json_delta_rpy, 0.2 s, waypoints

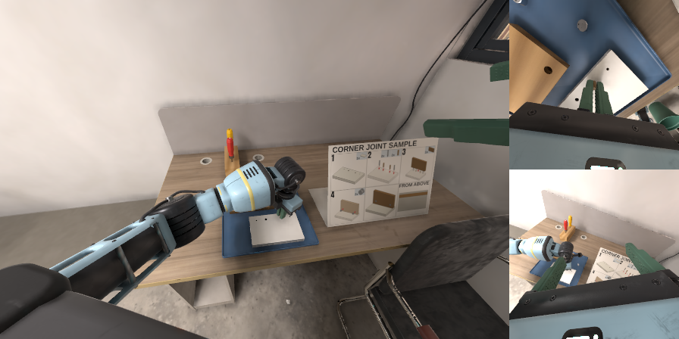R 461 -189 509, 78 48 -40, 63 -66 42, 110. L 570 10 46, 1 1 -100, -65 -76 -1, 6. Base. Camera 192 20 579, 73 18 -66, 23 -97 0

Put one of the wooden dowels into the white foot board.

{"right": {"position": {"x": -0.8, "y": 0.6, "z": 0.9}, "rotation": {"roll": 0.1, "pitch": -0.1, "yaw": 0.0}}, "left": {"position": {"x": -1.9, "y": -0.5, "z": 0.0}, "rotation": {"roll": 0.1, "pitch": 0.2, "yaw": -0.1}, "grip": 0.14}, "base": {"forward": 0.3, "left": 0.0, "turn_left": 0.0}}
